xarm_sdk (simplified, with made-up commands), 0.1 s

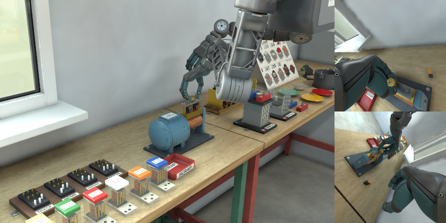R 540 -112 245, 39 11 -91, -17 98 4, 46, tips 15 16 124, 21 77 125, 4 77 125, -12 78 122. L 408 75 194, 0 -1 -100, -66 -75 1, 23, tips 17 -28 124, 21 -65 125, 3 -67 125, -12 -59 122. Base. Camera -536 1266 707, 63 -69 -36, -74 -68 2
right.set_servo_cartesian([539.5, -112.2, 245.4, 177.3, 23.7, -171.0])
right.set_gripper_position(407)
right.move_thumb(14.8, 16.4, 124.3)
right.move_index(21.0, 77.3, 125.0)
right.move_middle(4.1, 77.4, 125.0)
right.move_ring(-12.4, 78.3, 121.7)
left.set_servo_cartesian([407.8, 75.0, 194.5, 179.4, -0.4, -41.1])
left.set_gripper_position(205)
left.move_thumb(16.7, -27.6, 124.2)
left.move_index(21.4, -64.7, 125.5)
left.move_middle(3.4, -66.6, 125.4)
left.move_ring(-12.4, -59.3, 121.7)
base.move(0.0, 0.0, 0.0)

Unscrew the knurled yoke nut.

right.set_servo_cartesian([539.3, -112.1, 245.3, 177.3, 23.6, -171.0])
right.move_thumb(15.5, 16.2, 123.9)
right.move_index(20.9, 77.5, 125.1)
right.move_middle(4.1, 77.3, 124.8)
right.move_ring(-12.5, 78.1, 121.7)
left.set_servo_cartesian([405.1, 75.2, 194.5, 179.4, -0.4, -64.7])
left.set_gripper_position(276)
left.move_thumb(15.1, -22.1, 124.1)
left.move_index(21.4, -71.3, 125.5)
left.move_middle(3.4, -72.7, 125.4)
left.move_ring(-12.4, -67.0, 121.7)
base.move(0.0, 0.1, 0.0)
